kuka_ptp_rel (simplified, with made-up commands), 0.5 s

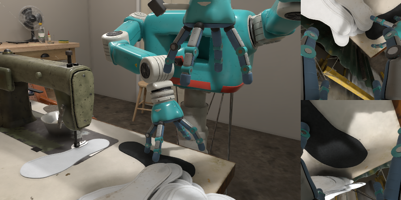R joints 85 -1 -72 51 79 -63 -26, 497 167 39, 12 35 -93, -7 94 35, 126, tips 0 -83 115, 95 0 110, 0 74 120, -91 0 113. L joints 98 46 -69 53 -85 103 -61, 600 271 269, 0 0 -100, 0 -100 0, 126, tips 0 73 123, 73 0 123, 0 -73 123, -73 0 123. Torso joints 367. Camera 1008 433 348, -79 -53 -29, -56 83 2

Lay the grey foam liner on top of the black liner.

R: PTP_REL {A1 0.48, A2 0.31, A3 0.35, A4 0.52, A5 0.17, A6 -0.55, A7 0.30}
R: GRIP(112.3)
R: SET_thumb({thumb_x 0.0, thumb_y 22.0, thumb_z 9.0})
R: SET_index({index_x 0.7, index_y 0.0, index_z -1.1})
R: SET_middle({middle_x 0.0, middle_y -6.1, middle_z -0.2})
R: SET_ring({ring_x -1.7, ring_y 0.0, ring_z -1.6})
L: PTP_REL {A1 0.00, A2 -0.07, A3 -0.02, A4 -0.12, A5 -0.02, A6 -0.01, A7 -0.06}
